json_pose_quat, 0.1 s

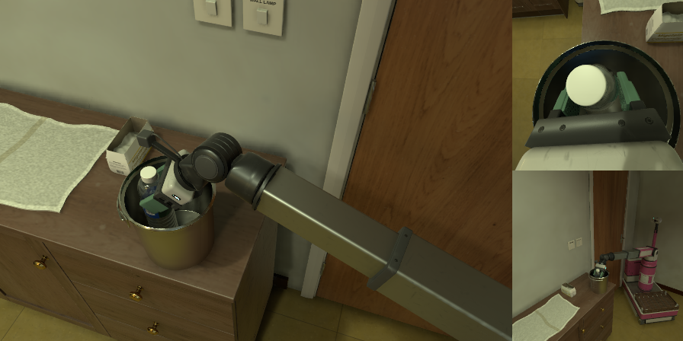R 563 -857 975, 59 -42 -69, -57 -82 0, 58. Camera 625 -305 1663, -30 -57 -77, -89 45 1
{"arm": {"position": [0.563, -0.857, 0.975], "rotation": [0.121, 0.877, -0.275, 0.375], "gripper": 0.058}}

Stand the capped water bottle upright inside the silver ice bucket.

{"arm": {"position": [0.562, -0.857, 0.960], "rotation": [0.118, 0.877, -0.275, 0.376], "gripper": 0.054}}
